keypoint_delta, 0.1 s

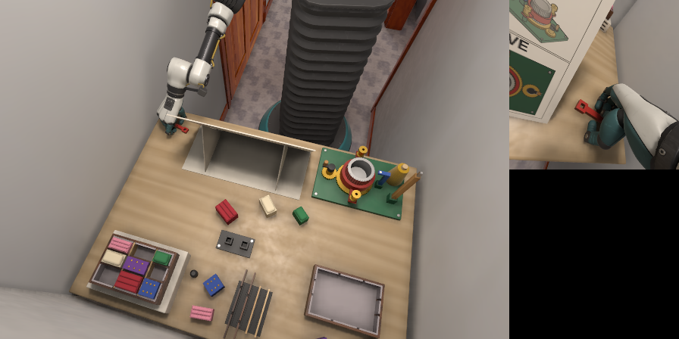R -294 958 644, 0 100 0, -51 0 -86, 13, tips 17 26 106, 18 66 107, 6 43 74, -10 40 66, -21 39 60. Base. Camera 953, 0 90 44, 100 1 0

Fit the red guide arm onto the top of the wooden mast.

R500501500498500497502500505t500504501i500497502m500500501r500500500l500500500 B500500500
